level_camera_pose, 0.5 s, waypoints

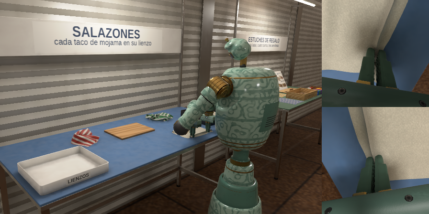R 360 630 1873, 1 100 0, -70 0 71, 2. L 233 630 1758, 0 100 0, 70 0 -71, 6. Base. Camera 643, 1 24 97, 100 -2 0
R590658718501600500430500571002 L558658689500600500570500429006 B500500500

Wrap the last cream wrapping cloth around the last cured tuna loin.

R588654720499600502430498571001 L557654691498600502570503429007
